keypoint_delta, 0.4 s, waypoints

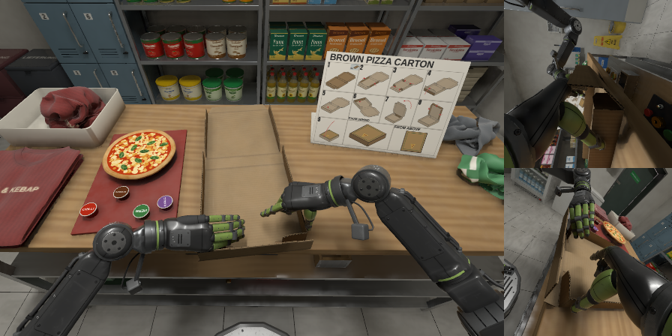R 86 527 287, -23 97 1, -95 -23 20, 71, tips 15 -11 123, 16 106 124, 6 44 74, -10 40 67, -21 39 59. L -81 527 264, 44 63 64, -90 27 35, 96, tips 14 18 121, 21 -106 124, 4 -106 125, -12 -107 122, -28 -105 102. Base. Head 0 49. Camera 577, 0 75 66, 100 0 0

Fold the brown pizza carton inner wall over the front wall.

R497501499483497503512503498t502516504i500500500m500500501r500500500l500500500 L502500500507499498498500499t498489502i499500500m500500501l499500500 B500500500 E501499
